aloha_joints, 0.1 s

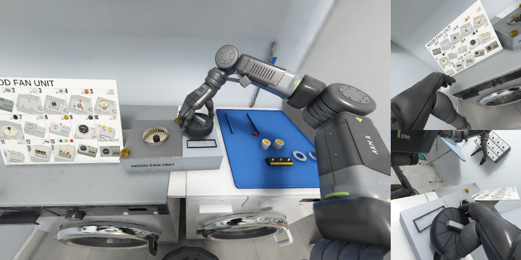R joints 112 47 -92 85 132 -82 -63, 488 -182 143, -1 0 -100, -20 98 0, 96, tips 15 -15 122, 21 111 122, 4 110 124, -13 104 122, -28 102 104. L joints 125 100 -76 124 97 -92 20, 331 421 204, 0 0 -100, -100 9 0, 96, tips 15 12 123, 21 -106 124, 4 -106 125, -13 -107 122, -28 -104 102. Torso joints 205. Base. Head -20 35. Camera 141 -29 446, 69 -28 -67, -34 -94 5
[2.178, 1.748, -1.320, 2.158, 1.692, -1.602, 0.345, 1.00, 0.015, 0.012, 0.123, 0.021, -0.106, 0.124, 0.004, -0.106, 0.125, -0.013, -0.107, 0.122, -0.028, -0.104, 0.102, 1.951, 0.824, -1.604, 1.478, 2.306, -1.439, -1.098, 1.00, 0.015, -0.015, 0.122, 0.021, 0.111, 0.122, 0.004, 0.110, 0.124, -0.013, 0.104, 0.122, -0.028, 0.102, 0.104, 0.205, 0.000, 0.000, 0.000, -0.350, 0.610]

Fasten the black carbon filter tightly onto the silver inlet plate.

[2.177, 1.749, -1.322, 2.159, 1.692, -1.600, 0.345, 1.00, 0.015, 0.012, 0.123, 0.021, -0.106, 0.124, 0.004, -0.106, 0.125, -0.013, -0.107, 0.122, -0.028, -0.104, 0.102, 1.939, 0.678, -1.589, 1.361, 2.342, -1.526, -1.222, 0.99, 0.013, 0.004, 0.125, 0.020, 0.090, 0.128, 0.005, 0.096, 0.126, -0.012, 0.098, 0.124, -0.028, 0.102, 0.104, 0.205, 0.000, 0.000, 0.000, -0.350, 0.610]
